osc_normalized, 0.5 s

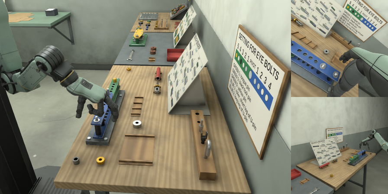R 484 -145 119, -1 2 -100, 100 3 -1, 115, tips 19 -13 147, 30 125 149, 8 125 150, -13 48 79. Base. Camera 750 -856 626, -10 86 -50, 99 11 -1

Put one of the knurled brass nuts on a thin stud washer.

[0.003, 0.541, 0.057, 0.000, 0.000, 0.000, -0.54, -0.004, 0.111, 0.008, -0.001, -0.102, 0.007, -0.002, -0.091, 0.001, 0.000, 0.000, 0.000, 0.000, 0.000, 0.000]
